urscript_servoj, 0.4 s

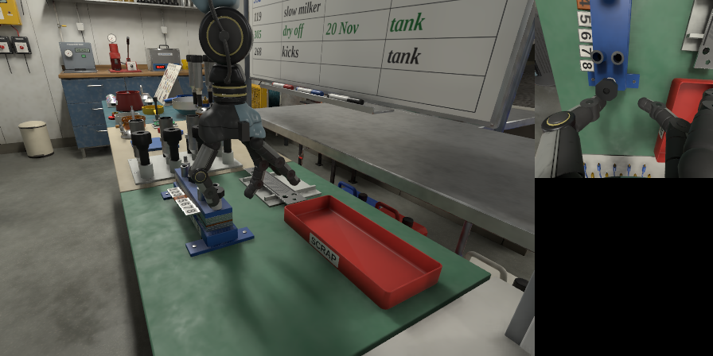R joints 8 59 -8 106 26 17 -28, 656 -149 119, 0 1 -100, 99 -15 0, 54, tips 0 -43 177, 30 125 157, 0 35 178, -30 125 157. Torso joints 749. Base. Camera 386 -614 380, 56 73 -40, 80 -60 1
servoj([0.1335, 1.0362, -0.1391, 1.8425, 0.4510, 0.2943, -0.4893])
rq_move(165)
set_thumb([0.000, -0.043, 0.177])
set_index([0.030, 0.125, 0.157])
set_middle([0.000, 0.035, 0.178])
set_ring([-0.030, 0.125, 0.157])
set_torso([0.749])
set_base([0.000, 0.000, 0.0000])

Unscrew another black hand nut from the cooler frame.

servoj([0.0439, 1.0589, -0.1821, 1.7702, 0.4873, 0.3546, -0.4484])
rq_move(176)
set_thumb([0.000, -0.036, 0.176])
set_index([0.030, 0.124, 0.157])
set_middle([0.000, 0.034, 0.178])
set_ring([-0.030, 0.124, 0.157])
set_base([0.000, 0.000, -0.0012])
